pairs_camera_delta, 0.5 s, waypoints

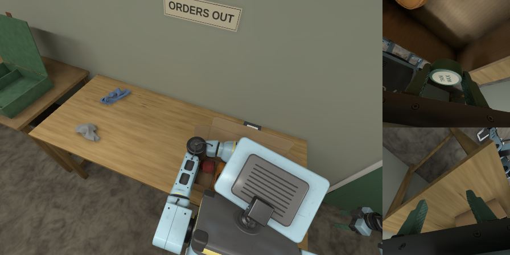R 697 427 862, -29 36 89, -73 51 -45, 70. L 333 343 939, 2 92 39, 99 -9 15, 54. Base. Camera 1071, 6 -60 -79

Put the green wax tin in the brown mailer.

R: position x=+0 y=+1 z=+1 rotation rx=-0.1 ry=+0.0 rz=+0.0 | L: position x=-4 y=+38 z=+49 rotation rx=+0.1 ry=+0.2 rz=-0.1 grip=-4 | base forward=+0 left=+0 turn_left=+0.0
